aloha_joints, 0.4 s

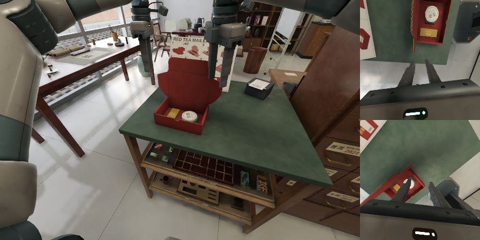R joints 118 11 -92 76 -67 102 -58, 616 -9 225, 4 -6 -100, -82 -57 0, 61. L joints 121 31 -106 64 114 -102 -51, 698 286 217, -3 0 -100, -99 -13 3, 36. Torso joints 517. Base. Head 13 41. Camera 139 20 431, 74 17 -65, 22 -98 0
[2.104, 0.539, -1.856, 1.122, 1.990, -1.788, -0.886, 0.28, 2.068, 0.186, -1.606, 1.330, -1.170, 1.778, -1.011, 0.48, 0.517, 0.000, 0.000, 0.000, 0.220, 0.707]

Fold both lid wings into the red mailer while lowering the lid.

[2.091, 0.417, -1.840, 0.937, 1.994, -1.846, -0.945, 0.28, 2.106, 0.178, -1.681, 1.142, -1.087, 1.819, -0.610, 0.38, 0.518, 0.000, 0.000, 0.000, 0.222, 0.708]
